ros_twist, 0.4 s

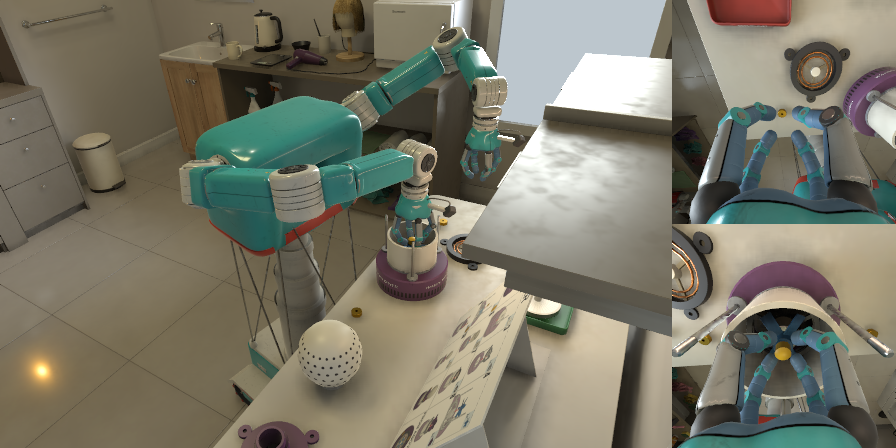R 426 33 122, 0 0 -100, -61 -79 0, 26, tips 0 -20 123, 20 0 123, 0 20 123, -20 0 123. L 444 297 196, 0 -1 -100, 79 -61 1, 29, tips 0 21 123, 21 0 123, 0 -21 123, -21 0 123. Base. Camera 961 -734 783, -60 58 -55, 72 69 -6

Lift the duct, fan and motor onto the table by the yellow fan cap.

right_twist: {linear: {x: -0.002, y: 0.002, z: 0.001}, angular: {x: 0.00, y: 0.00, z: 0.00}}
right_gripper: {position: 0.001}
right_thumb: {thumb_x: 0.000, thumb_y: 0.009, thumb_z: 0.003}
right_index: {index_x: -0.010, index_y: 0.000, index_z: 0.000}
right_middle: {middle_x: 0.000, middle_y: -0.010, middle_z: 0.001}
right_ring: {ring_x: 0.012, ring_y: 0.000, ring_z: 0.001}
left_twist: {linear: {x: 0.000, y: 0.000, z: 0.000}, angular: {x: 0.00, y: 0.00, z: 0.00}}
left_gripper: {position: 0.029}
left_thumb: {thumb_x: 0.000, thumb_y: 0.000, thumb_z: 0.000}
left_index: {index_x: 0.000, index_y: 0.000, index_z: 0.000}
left_middle: {middle_x: 0.000, middle_y: 0.000, middle_z: 0.000}
left_ring: {ring_x: 0.000, ring_y: 0.000, ring_z: 0.000}
cmd_vel: {linear: {x: 0.000, y: 0.000}, angular: {z: 0.000}}
